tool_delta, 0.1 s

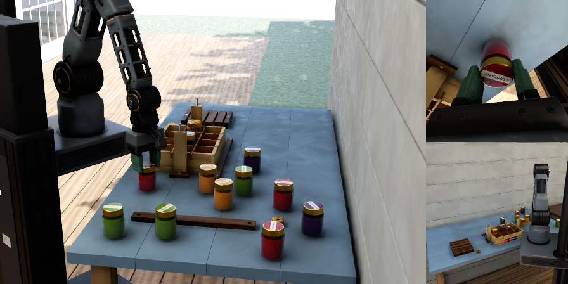R -182 616 1500, 0 100 0, -75 1 -66, 47. Base. Camera 1492, 0 34 94, 100 -1 0

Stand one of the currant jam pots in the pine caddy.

R500500483500500500493 B500500500
